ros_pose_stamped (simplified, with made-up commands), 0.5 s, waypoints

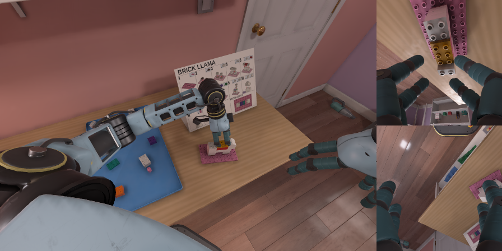R 361 -161 320, 0 0 -100, 0 100 0, 112, tips 19 -66 131, 19 66 131, -19 66 131, -19 -66 131. L 490 79 120, 5 -33 -94, 94 34 -7, 39, tips 18 28 131, 19 -28 131, -19 -23 130, -19 23 130. Base. Camera 120 34 643, 54 30 -79, 48 -88 0
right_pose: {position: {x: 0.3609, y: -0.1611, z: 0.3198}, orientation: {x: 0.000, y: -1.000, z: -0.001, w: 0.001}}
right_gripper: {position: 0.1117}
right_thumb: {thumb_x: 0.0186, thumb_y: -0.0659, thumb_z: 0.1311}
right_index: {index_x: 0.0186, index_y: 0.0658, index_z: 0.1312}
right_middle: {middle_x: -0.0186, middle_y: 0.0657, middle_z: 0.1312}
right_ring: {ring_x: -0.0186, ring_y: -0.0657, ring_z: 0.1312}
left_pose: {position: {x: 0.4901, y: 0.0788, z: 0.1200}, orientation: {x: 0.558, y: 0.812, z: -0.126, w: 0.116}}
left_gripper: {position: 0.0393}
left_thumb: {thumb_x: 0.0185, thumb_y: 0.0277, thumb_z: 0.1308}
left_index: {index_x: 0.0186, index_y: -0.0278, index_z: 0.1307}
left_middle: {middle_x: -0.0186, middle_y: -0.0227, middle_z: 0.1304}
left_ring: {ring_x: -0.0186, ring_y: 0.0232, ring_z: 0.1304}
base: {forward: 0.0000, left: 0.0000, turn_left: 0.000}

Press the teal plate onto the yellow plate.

right_pose: {position: {x: 0.3606, y: -0.1601, z: 0.3199}, orientation: {x: 0.001, y: -1.000, z: 0.000, w: 0.000}}
right_index: {index_x: 0.0186, index_y: 0.0657, index_z: 0.1312}
left_pose: {position: {x: 0.3720, y: 0.2247, z: 0.1038}, orientation: {x: 0.870, y: 0.483, z: -0.088, w: 0.043}}
left_gripper: {position: 0.0102}
left_thumb: {thumb_x: 0.0189, thumb_y: 0.0153, thumb_z: 0.1289}
left_index: {index_x: 0.0186, index_y: -0.0127, index_z: 0.1286}
left_middle: {middle_x: -0.0186, middle_y: -0.0125, middle_z: 0.1283}
left_ring: {ring_x: -0.0186, ring_y: 0.0126, ring_z: 0.1283}
base: {forward: -0.0001, left: 0.0006, turn_left: 0.000}
